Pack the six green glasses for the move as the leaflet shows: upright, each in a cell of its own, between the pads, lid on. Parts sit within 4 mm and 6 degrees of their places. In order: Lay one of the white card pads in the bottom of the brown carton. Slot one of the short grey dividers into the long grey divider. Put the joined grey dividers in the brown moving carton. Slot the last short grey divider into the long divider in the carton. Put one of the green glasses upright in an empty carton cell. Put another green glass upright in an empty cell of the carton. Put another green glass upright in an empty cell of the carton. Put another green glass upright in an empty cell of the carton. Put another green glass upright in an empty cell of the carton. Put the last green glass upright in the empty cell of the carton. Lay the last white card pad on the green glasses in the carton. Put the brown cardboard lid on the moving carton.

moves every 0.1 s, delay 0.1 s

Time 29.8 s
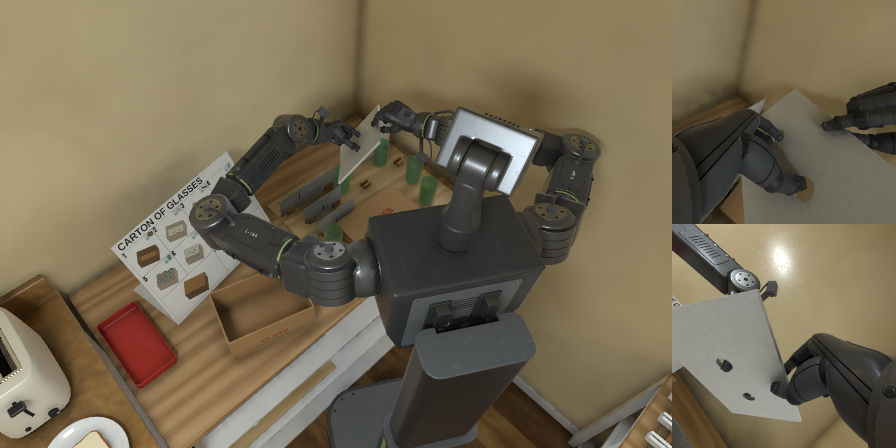C554 R530717491448574543432433531000t513529604i514546605m505538553r491536547l482536543e643711455 L519729490586546477490472404034t513494605i512430605m505462553r492465547l482465543e441713412

Rt500495500i499507500m500500501r500499501l500499501
Rt500490500i499512500m500501503l500500502
Rt500492500m500499506r500498505l500499503
Rm500497505r500499503l501498505
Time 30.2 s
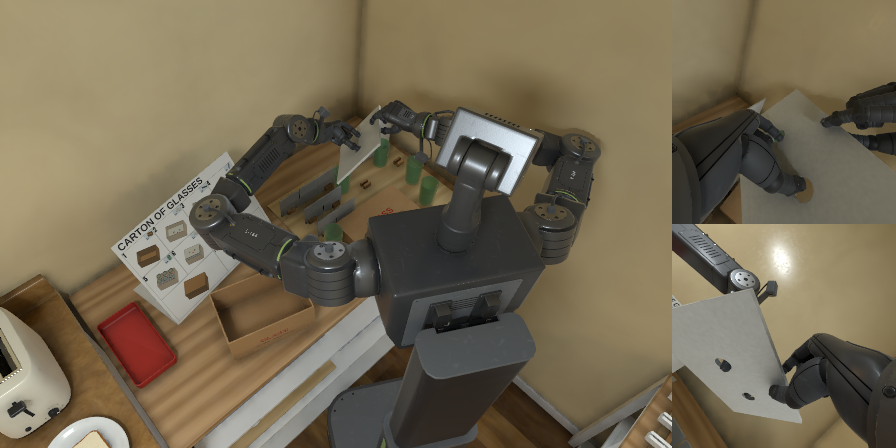C554 R530717491448574543432433531011t513523604i513554605m505538555r492535548l481535544e643711455 L519729490586546477490473404035t512494605i512431605m505462553r491464547l482465542e441713412

Rm500499505r500499503
Rm500499503r500499504l500500502
Rl500500501
Rm500500502r500500503l500500501
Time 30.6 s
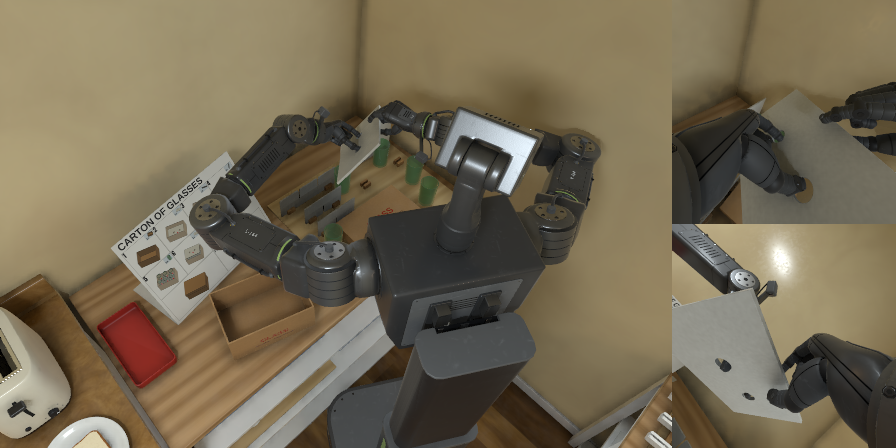C554 R530717491448574543432433531015t513520604i513559605m505536561r492534553l482533548e643711455 L519729490586546477490473404035t512494605i512431605m505462553r491464547l482465542e441713412

hold
Rr500500501
Rr500500501l500500501
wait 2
Le503505502
L501499499500501500500e507516502
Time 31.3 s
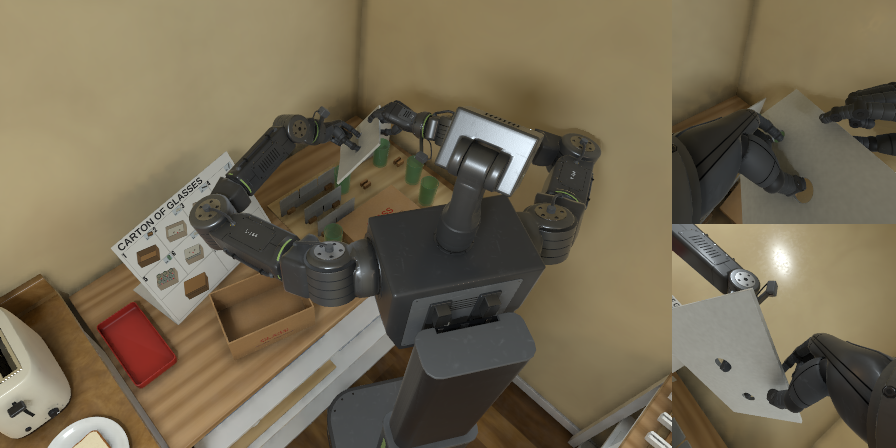C554 R530717491448574543432433531015t513520604i513559605m505536562r492534556l482533550e643711455 L519729490586546477490473404035t512494605i512431605m505462553r491464547l482465542e441713412

Le512528502
Le516535502
Le520538502
Le523538503
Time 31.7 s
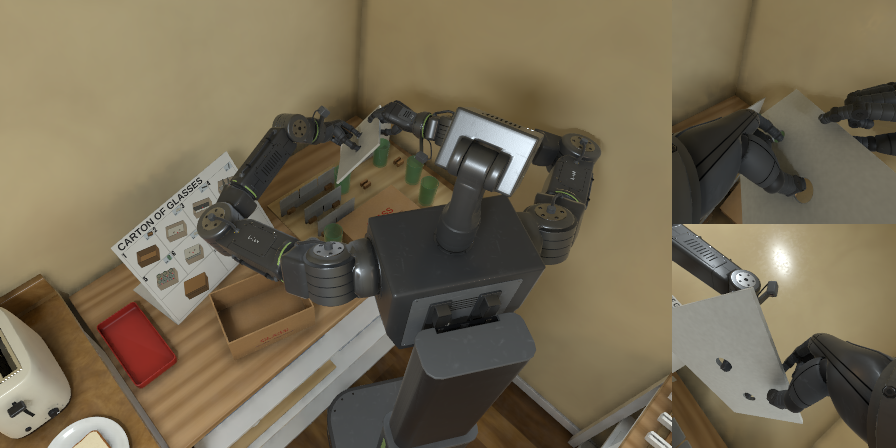C554 R530717491448574543432433531015t513520604i513559605m505536562r492534556l482533550e643711455 L519729490585546477489472405035t512494605i512431605m505462553r491464547l481465542e444721412

Le524535503
hold
hold
Le505505502
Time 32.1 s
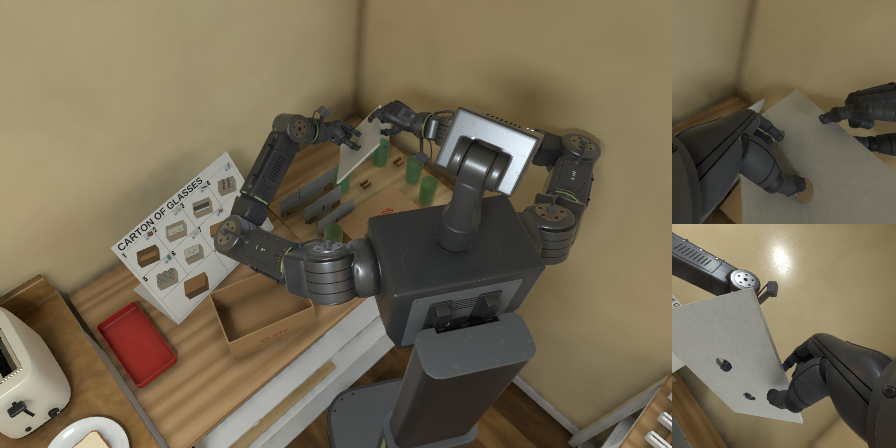C554 R530717491448574543432433531015t513520604i513559605m505536562r492534556l482533550e643711455 L520729490586546477489472405035t512494605i512431605m505462553r491464547l481465542e451732413

hold
hold
hold
R503497499 L497502495501500501500
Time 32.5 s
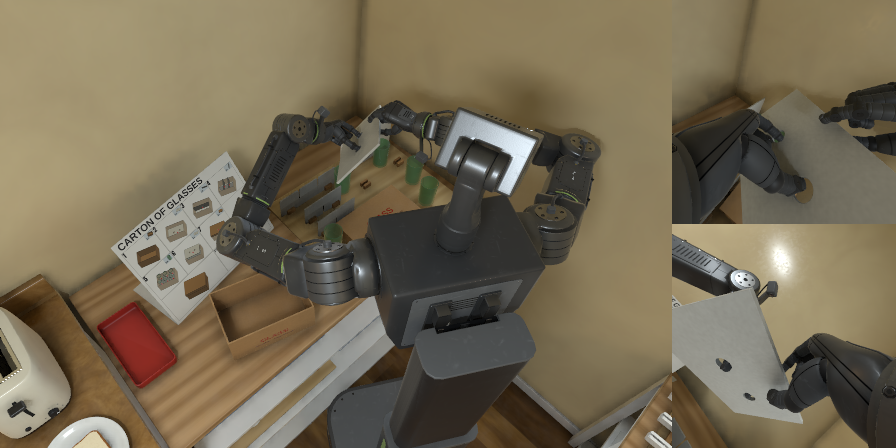C554 R530717491448574543432433531015t513520604i513559605m505536562r492534556l482533550e643711455 L519729490586546477489472405035t512494605i512431605m505462553r491464547l481465542e452733413

R505494500 L493506490502502502500
R510488501 L487511483504505504500
R515483502 L482516477506508505500
R521480503500501501500 L476522469508511507500
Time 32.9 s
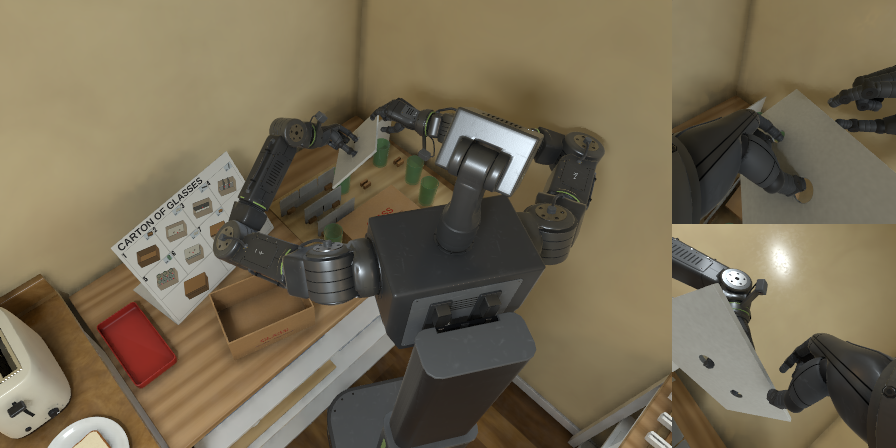C554 R532715492448574543432433531015t513520604i513559605m505536562r492534556l482533550e644709455 L517732487583549476487475404035t512494605i512431605m505462553r491464547l481465542e450734411

R526483504500503501500 L472527463510514508500
R530493504500506502500 L468531458511516509500
R532507504499509502500 L467532456512517510500
R533526503499513503500 L466533455512518510500
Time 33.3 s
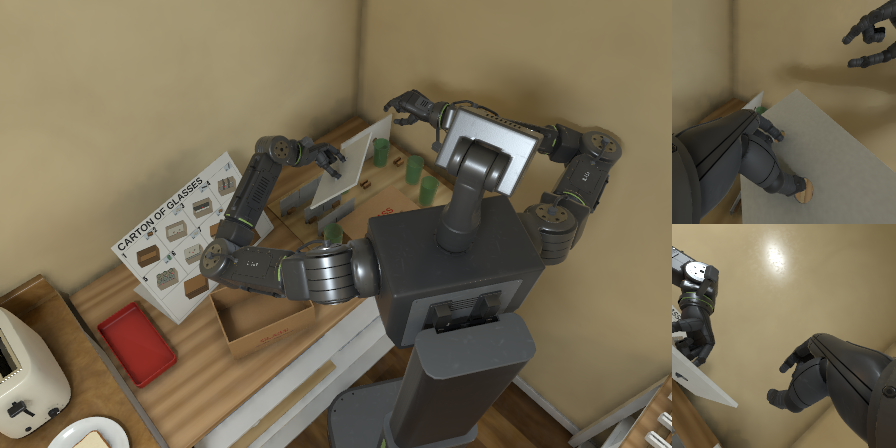C554 R540710493448573545434433533015t513520604i513559605m505536562r492534556l482533550e651705451 L508740476576558471476483404035t512494605i512431605m505462553r491464547l481465542e444735400

R533541504498517504500e518530476 L466533455512518510500
R533553503498519504500e515536474 L465534455512518510500
R532558502498520504500e512538473 L466534455512518510500
R532560501499521504500e509539472 L466534455511517510500
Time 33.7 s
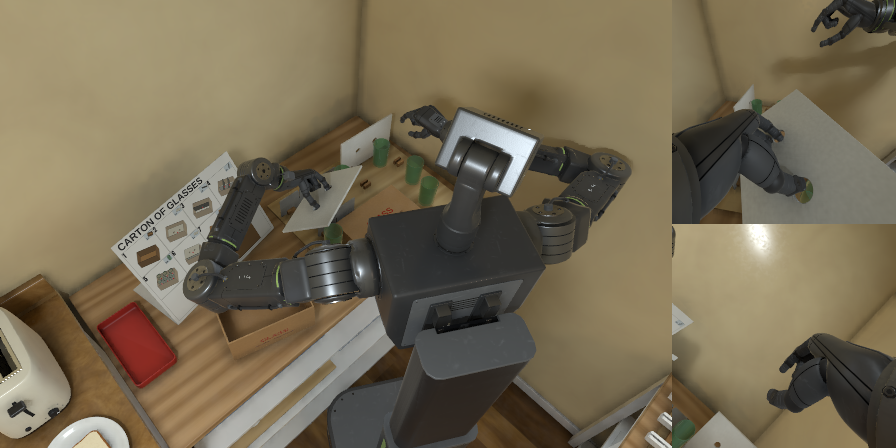C554 R553724495454572553445431547015t513520604i513559605m505536562r492534556l482533550e658714443 L494753460560572466457494410035t512494605i512431605m505462553r491464547l481465542e438734385

R531559501499521505500 L466533455511517510500
R528553501499519504500 L465533454512517511500
R524546501499516503500 L465534454512518511500
R518534501499512502500 L465534454512518511500
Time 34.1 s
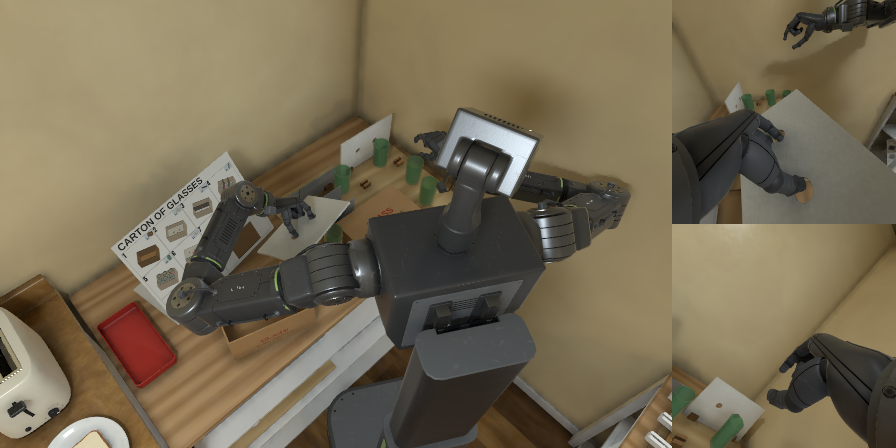C554 R563743496463570561461429559015t513520604i513559605m505536562r492534556l482533550e660726434 L482765445545583467440501420035t512494605i512431605m505462553r491464547l481465542e433729371

R512524500499508502500 L466534454511518510500
R507513500 L466534454511518510500
R504506499 L466534454511517510500
R502502499500501500500 L466534454512517511500
